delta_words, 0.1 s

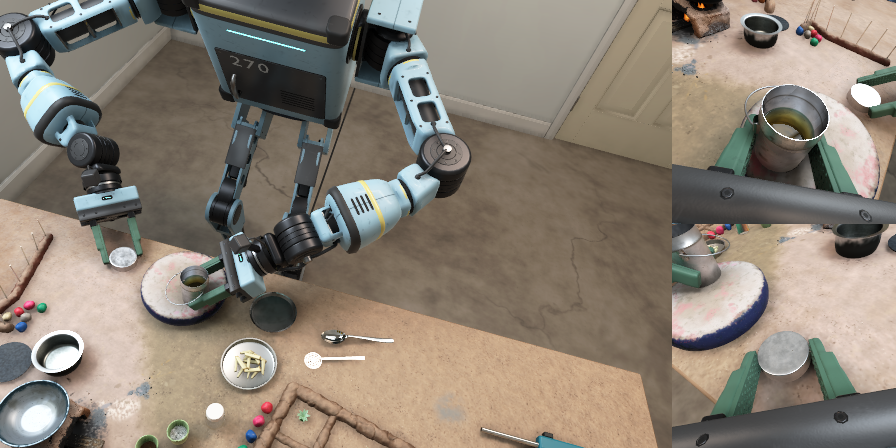R -280 799 604, 40 51 -77, -88 -1 -47, 49. L -126 767 515, -82 51 -27, -31 0 95, 47. Camera 814, 12 73 68, 99 -17 0

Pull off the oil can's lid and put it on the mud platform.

R down 1 open 25 L right 0 open 40
